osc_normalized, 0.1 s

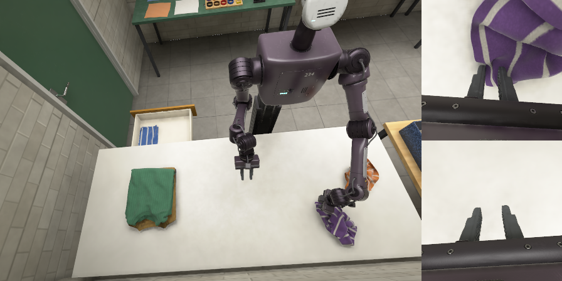R 428 -222 1045, 50 0 -87, 0 -100 0, 30. L 548 193 813, 0 0 -100, 91 -42 0, 18. Base. Camera 704 -331 2014, -45 -5 -89, 5 100 -9

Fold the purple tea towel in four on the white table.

[0.000, 0.000, 0.000, 0.000, 0.000, 0.000, 0.46, 0.000, 0.000, 0.000, 0.000, 0.000, 0.000, 0.82, 0.000, 0.000, 0.000]
